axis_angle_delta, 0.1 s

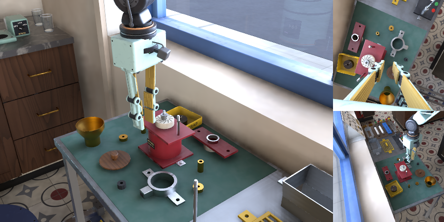R 501 -613 173, 1 0 -100, -97 -25 -1, 34. Base. Camera 68 -1357 677, 49 72 -49, 82 -57 -2

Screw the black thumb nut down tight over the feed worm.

position: -5.0 -1.6 -3.2; rotation: 0.02 0.24 -0.97 2.1
base: 0.0 0.0 0.0
